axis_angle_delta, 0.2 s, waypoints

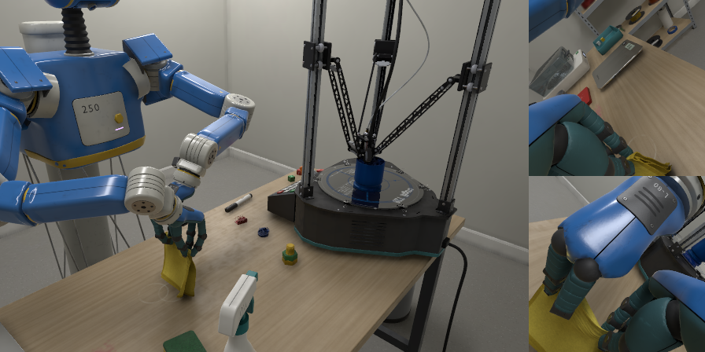R 585 -111 118, 0 0 -100, 2 100 0, 0, tips 16 38 125, 22 52 126, 3 47 125. L 507 -108 118, 0 0 -100, 1 100 0, 0, tips 15 -37 125, 21 -51 126, 2 -48 125. Base. Camera 1169 -614 644, -54 73 -41, 80 60 2

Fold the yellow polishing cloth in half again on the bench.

right position: 0.1 4.1 -1.1; rotation: 0.23 -0.97 0.09 0.1; thumb: 0.3 3.4 -1.6; index: -0.3 -2.4 -1.2; middle: 0.2 -0.8 -0.5
left position: 0.0 4.0 -1.1; rotation: 0.12 0.86 0.49 0.1; thumb: 0.4 -3.4 -1.7; index: -0.3 2.4 -1.2; middle: 0.3 0.9 -0.6
base: 0.0 0.0 0.0
